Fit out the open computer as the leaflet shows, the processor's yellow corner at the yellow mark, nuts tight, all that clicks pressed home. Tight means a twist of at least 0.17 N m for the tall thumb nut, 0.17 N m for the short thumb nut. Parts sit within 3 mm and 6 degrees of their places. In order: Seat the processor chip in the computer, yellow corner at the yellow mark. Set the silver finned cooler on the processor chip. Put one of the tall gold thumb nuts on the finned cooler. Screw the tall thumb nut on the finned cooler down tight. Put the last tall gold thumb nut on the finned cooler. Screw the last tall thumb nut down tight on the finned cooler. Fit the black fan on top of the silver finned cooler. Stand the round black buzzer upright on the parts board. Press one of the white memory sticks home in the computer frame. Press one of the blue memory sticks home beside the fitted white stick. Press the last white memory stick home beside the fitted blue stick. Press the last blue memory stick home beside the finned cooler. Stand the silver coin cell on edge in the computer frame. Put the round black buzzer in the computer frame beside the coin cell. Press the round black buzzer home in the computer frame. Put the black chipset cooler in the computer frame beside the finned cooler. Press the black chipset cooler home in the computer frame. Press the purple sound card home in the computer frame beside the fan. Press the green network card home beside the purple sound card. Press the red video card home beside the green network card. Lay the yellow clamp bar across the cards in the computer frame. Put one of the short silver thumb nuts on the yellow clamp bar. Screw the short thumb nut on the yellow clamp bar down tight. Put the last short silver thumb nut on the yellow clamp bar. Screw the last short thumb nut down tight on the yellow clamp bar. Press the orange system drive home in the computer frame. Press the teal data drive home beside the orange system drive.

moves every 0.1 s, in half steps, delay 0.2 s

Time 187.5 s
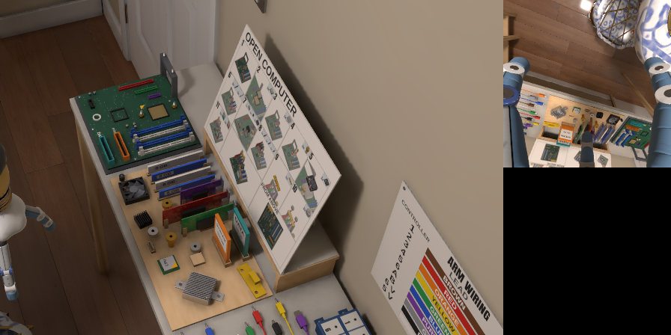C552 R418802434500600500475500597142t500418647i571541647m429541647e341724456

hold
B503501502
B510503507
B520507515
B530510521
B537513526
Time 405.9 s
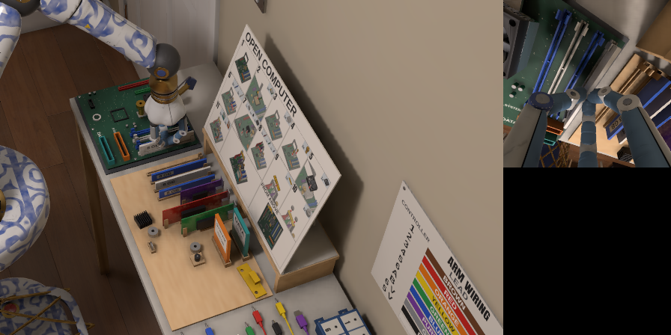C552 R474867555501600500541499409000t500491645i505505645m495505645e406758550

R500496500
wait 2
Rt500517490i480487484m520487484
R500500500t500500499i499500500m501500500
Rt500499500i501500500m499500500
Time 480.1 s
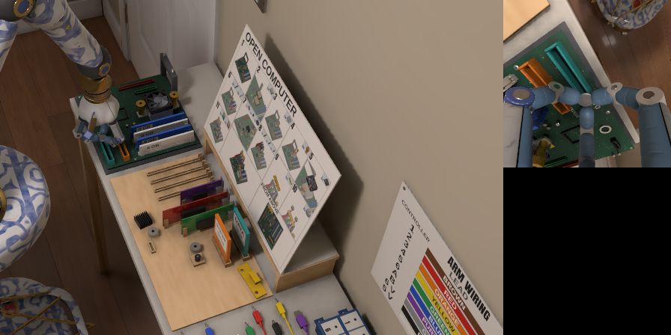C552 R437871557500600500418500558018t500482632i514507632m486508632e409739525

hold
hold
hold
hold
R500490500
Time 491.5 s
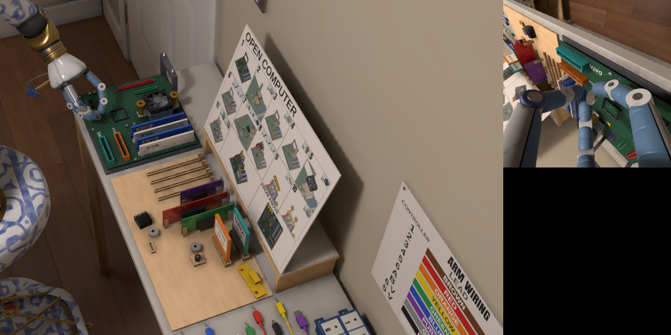C552 R431862570556569454516546587017t500485644i516507645m484506645e365758555

R495496515541524499500
R496498514540526500500
R495498515540526500500
R495498515541528502500
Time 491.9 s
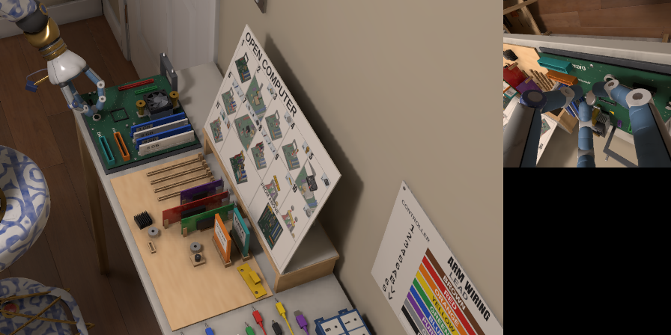C552 R429862573550580467533518593017t500485644i516507645m484506645e364752550

R493496514539528503500
R495496512538530504500
R496498514536530505500
R496498514536530508500
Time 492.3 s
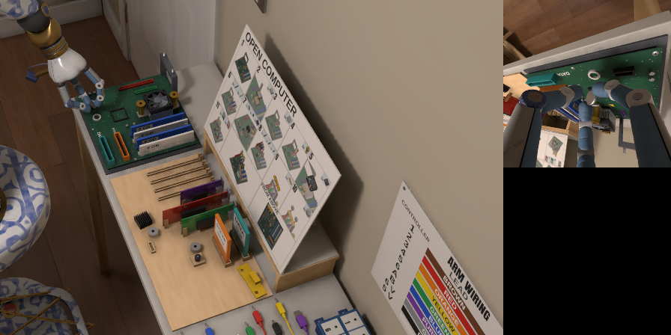C552 R428862577544588481552492585017t500485644i516507645m485506645e365747546

R495498515536530508500
R493498514535530510500
R495498512535532512500
R496500514533532514500
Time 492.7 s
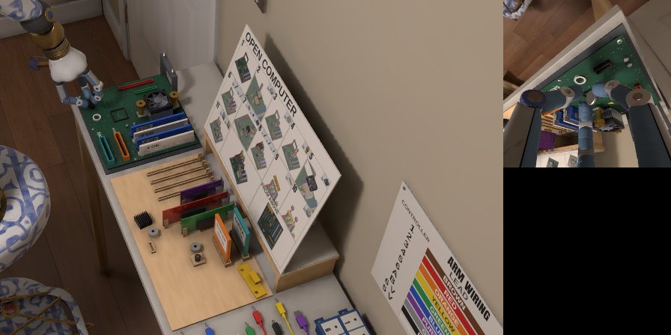C552 R426862580536593496571476567017t500485644i516507645m485506645e369743541

R496506514532530512500
R495514515525524510500
R496522511514512507500
R497524508505504503500
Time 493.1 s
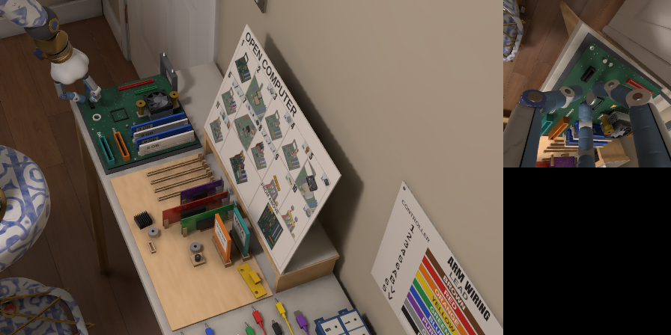C552 R425864584529595510585470543017t500485644i516507645m485506645e374740539

R498516504
R498508501
hold
hold
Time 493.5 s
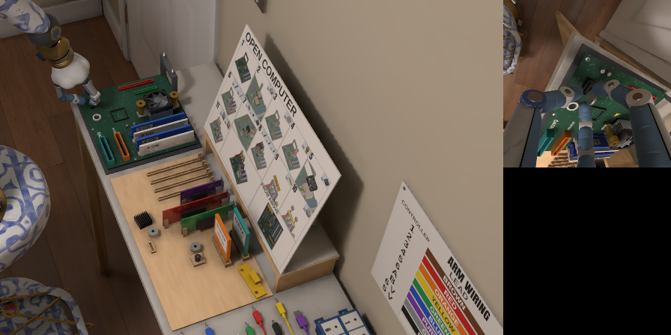C552 R425867585527595512586470541017t500485644i516507645m485506645e376742541

hold
R500500500500500503500
R501502502497498505500
R503504500497498505500
R502508499498498507500
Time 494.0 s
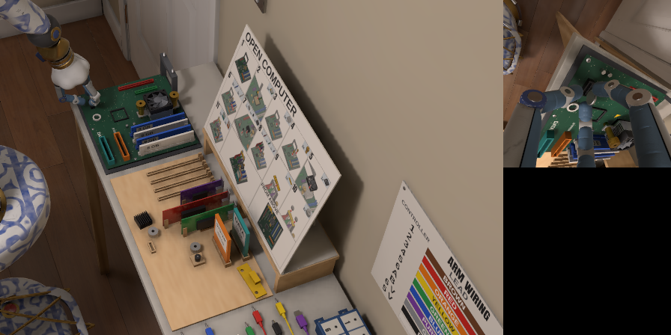C552 R425868585526596512586471541017t500485644i516507645m485506645e377742541

R502508499
R502508499
R500506500
R499506498
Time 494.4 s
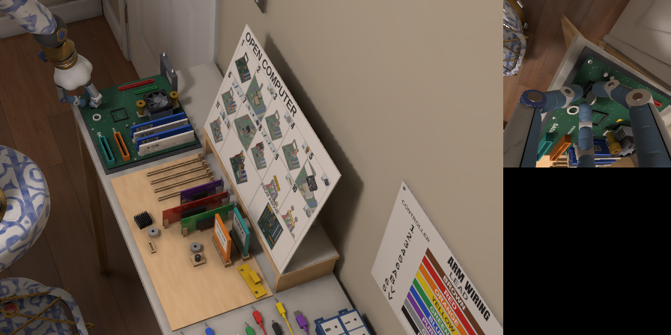C552 R425869585523597511587475543017t500485644i516507645m485506645e380743542

R500504500
hold
hold
R497502500
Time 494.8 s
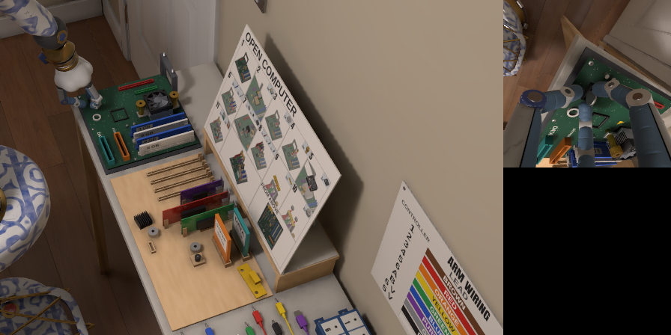C552 R425870585523597511587475543017t500485644i516507645m484506645e381743542

R496502498t500499501i496500499m504501499
Rt500497501i499502500m501502500
Rt500495502i501502501m499503501
Ri501502501
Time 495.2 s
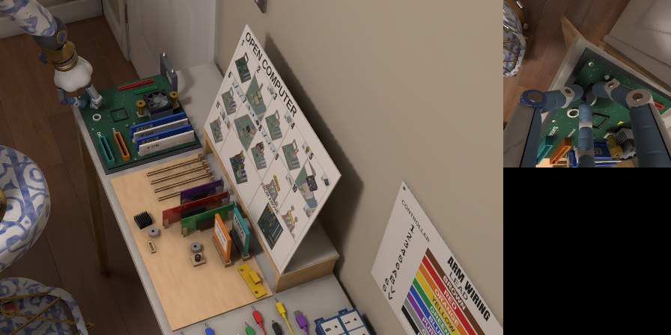C552 R425870585523597511587475543018t500485645i516508646m484507645e380743542

Ri501502501m499502501
Rm500502501
Ri500501500m500501500
Rt500497501
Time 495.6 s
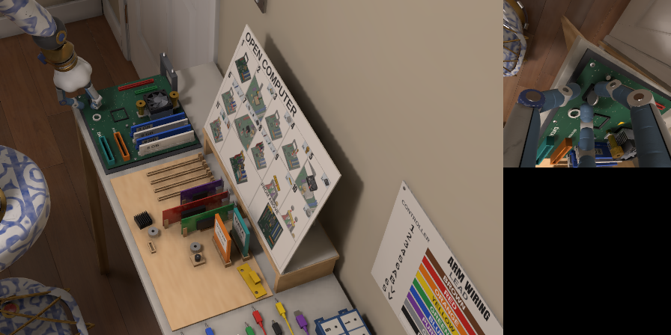C552 R424871585523597511587475543023t500482646i517510647m483510646e380743542

R499500498t500495501i502501500m498501500
R496500498t500494501
R496500498t500494501i501501500
R499500498t500499500
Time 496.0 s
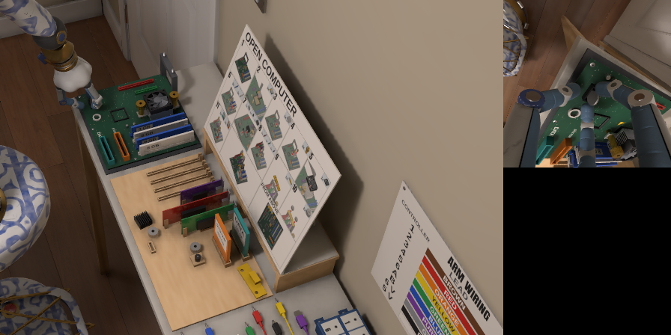C552 R424871585522597511587475543025t500480646i518510647m482511647e380743542

Rt500501500
Rt500502500
hold
hold
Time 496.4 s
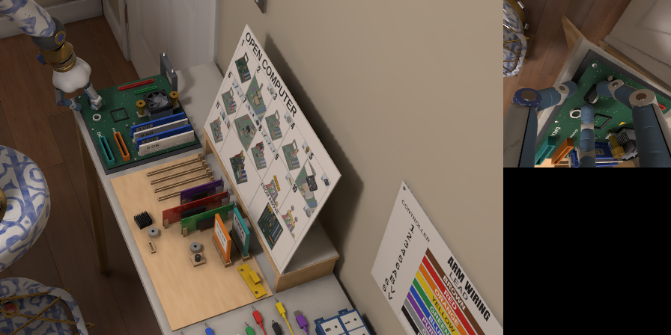C552 R424871585523597511587475543028t500478647i519511647m481511647e380743542

R500498500
R498490501
R502478499
R511468485
R525464465500504503500t500503500i498498500m503498500
R543472439500506506500t500504499i496497498m505497498
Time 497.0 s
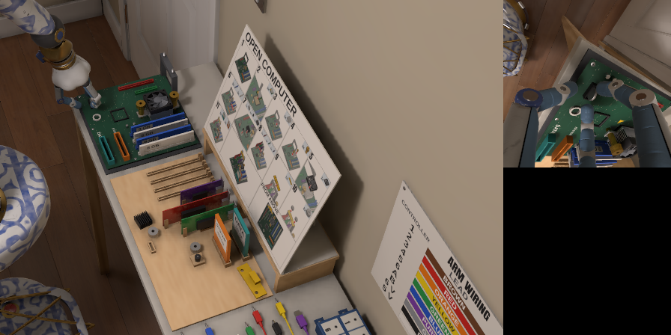C552 R424868584523597511587475543028t500478647i519511647m481511647e380740539

R557482419498508507500t500515493i482489490m518489490
R563486411498510507500t500503500i497499500m502498500
R563486408498510507500t500509496i488494494m512493494
R563486408497510505500t500494504i507504505m493504505
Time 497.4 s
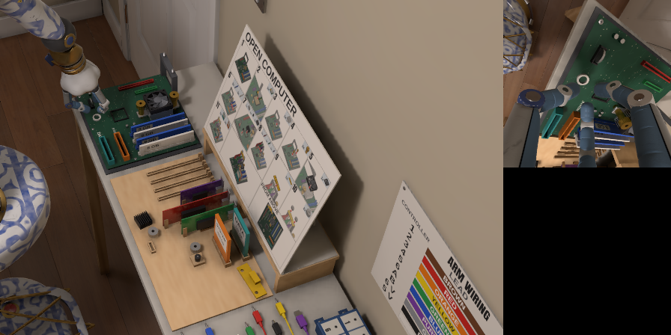C552 R434862571519598510590479539008t500487643i510505642m490506642e389735529

R565488410497510505500t500496502
R565488410498510507500
R565488407498510507500
R565486410497508505500
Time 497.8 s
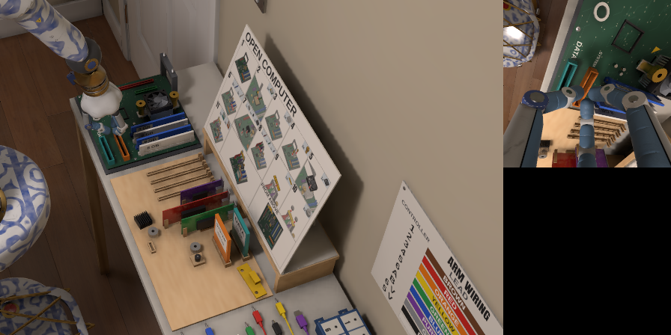C552 R447859551515599507593483532014t500484646i513507646m487507646e398732518

R565486410497508505500
R563488408497510505500
R563488408497510505500
R563488408497510505500e535510486
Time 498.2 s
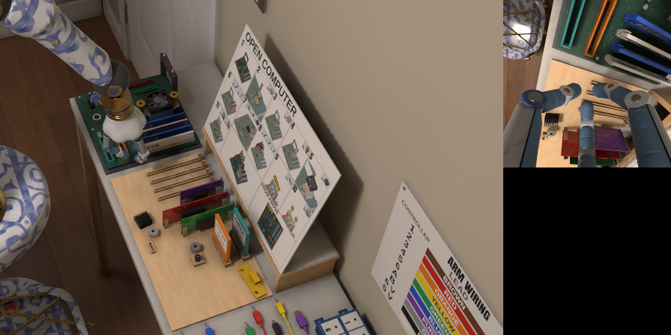C552 R461857531511599506596488526018t500483646i515508646m485508647e406731511

R565488410497510505500
R565488410497510505500
R563488408497510505500
R563488408497510505500
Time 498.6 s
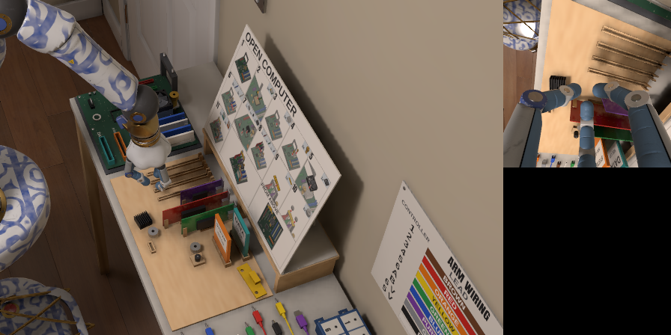C552 R474854512506600504598493520018t500483646i515508646m485508647e414734507

R563488411497510505500
R563498411495510504500
R559512415495508504500
R544536435497506503500
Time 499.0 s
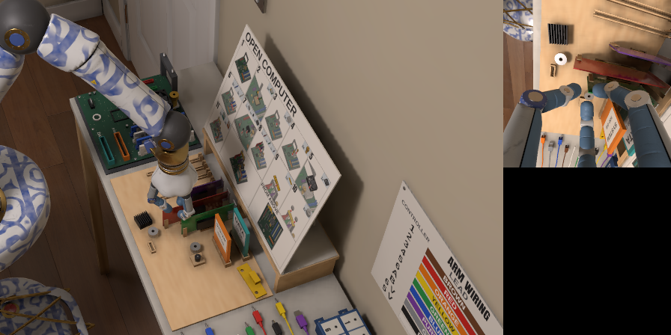C552 R487851492502600502599498512018t500483646i515508646m485508647e425739502

R528554460498504501500
R516552481
R505540493
R500524500
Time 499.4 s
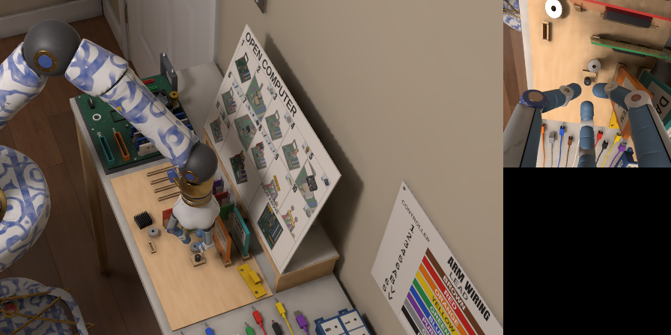C552 R496860480499600500600501508018t500483646i515508646m485508647e436747499

R498512501
hold
hold
R500500500
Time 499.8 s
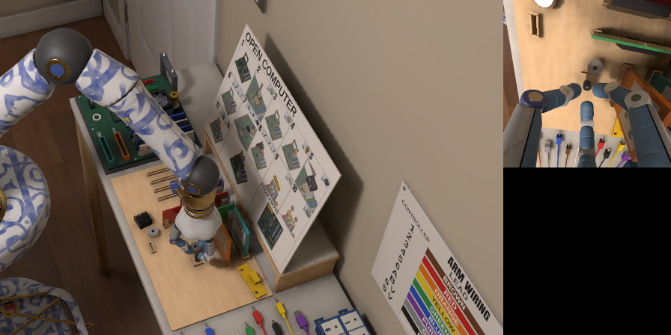C552 R496865479499600500600501509018t500483646i515508646m485508647e437749499

hold
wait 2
R500510500500502500500
R500520500
R502524499
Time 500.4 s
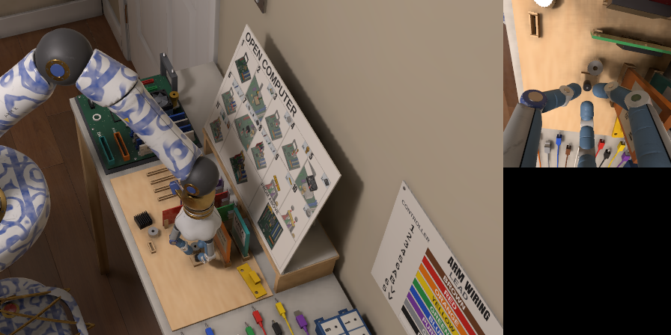C552 R496865479500600500600500508018t500483646i515508646m485508647e438749499

R502522499
R500516500
hold
R499504498
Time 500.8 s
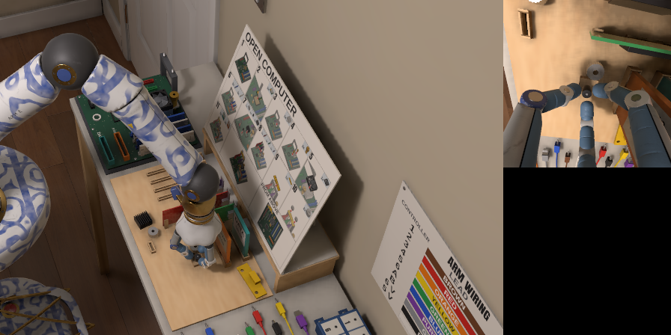C552 R496870479500600500600501508018t500483646i515508646m485508647e440752499

hold
R500500500t500505500i496498500m504498500
hold
Ri496498500m505497500
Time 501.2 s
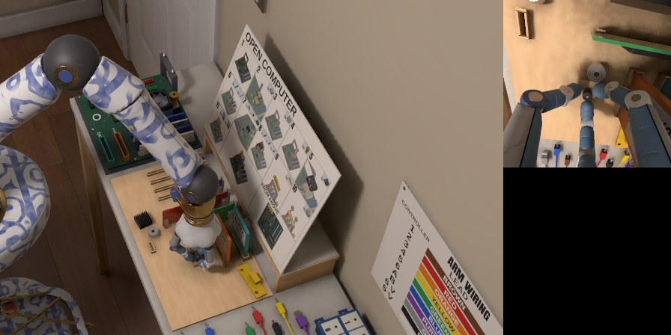C552 R496871479500600500600500508017t500484646i514508647m486508647e440752499

Rt500503500
Rt500503498i495497497m505497497
Rt500507496i490494494m510494494
Rt500508495i488493492m511493492
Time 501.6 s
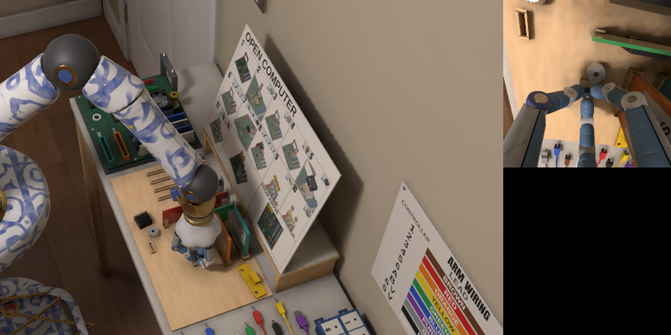C552 R496870479500600500600500508010t500487647i512507647m489507647e440752499

Ri489494494m510494494
hold
Rt500508496m510495494
Ri489494494m511494494
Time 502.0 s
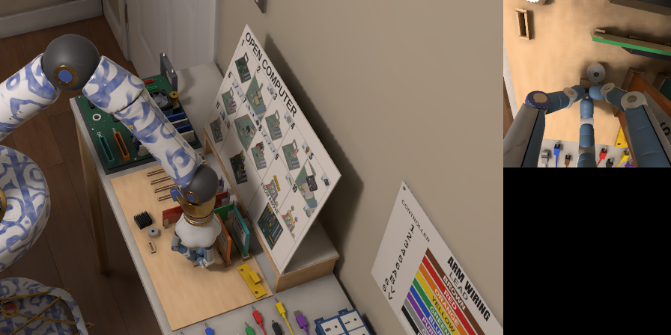C552 R496871479500600500600500508008t500488646i511506646m489506646e440752499

hold
hold
R500482500t500509496i488493493m512494493
R498460501
R494430508
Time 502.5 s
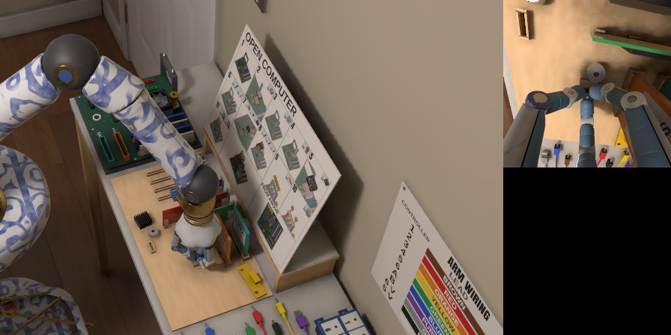C552 R496870479500600500600500508008t500488646i511506646m490506646e439751499

R486412520e449456518
R468424549
R449454576
R438486591
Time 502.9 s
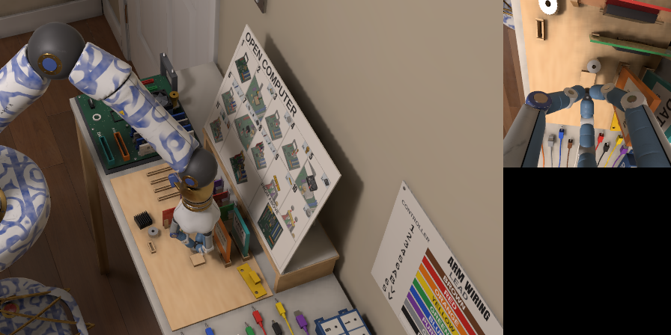C552 R494855482500600500600500508008t500488646i511506646m490506646e429742502

R435506596
R433514597
R433516597
R435516596
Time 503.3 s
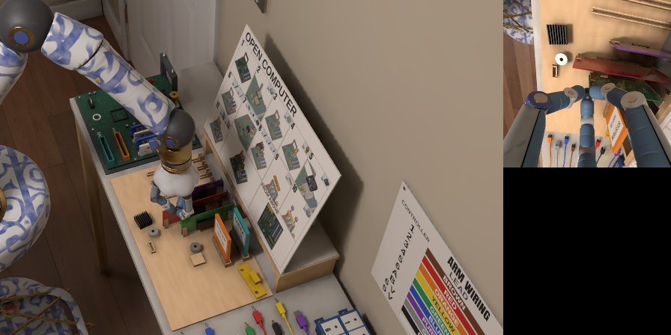C552 R481853502500600499600500508008t500488646i511506646m490506646e418736509

R435518596
R434516594
R432516596
R433516597
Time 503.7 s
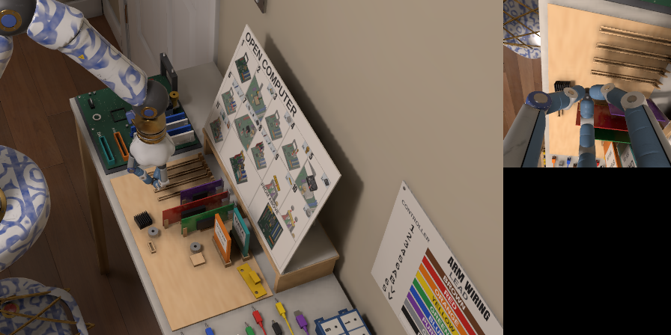C552 R467857522500600499600500508008t500488646i511506646m490506646e410735515

R435516596
R435516596
R435516596m511493493e468512546
R433516597
